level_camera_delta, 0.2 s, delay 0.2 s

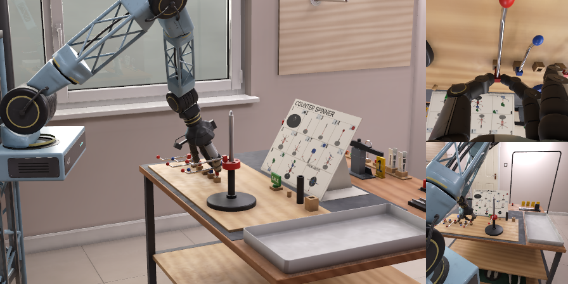R 0 629 2250, 39 91 17, -40 0 92, 8, tips 0 -16 175, 30 108 171, 0 15 177, -30 114 166. Base. Camera 702, 0 24 97, 100 1 0

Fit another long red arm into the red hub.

R500489499500500500492t500518492i500501499m500473487r500492505
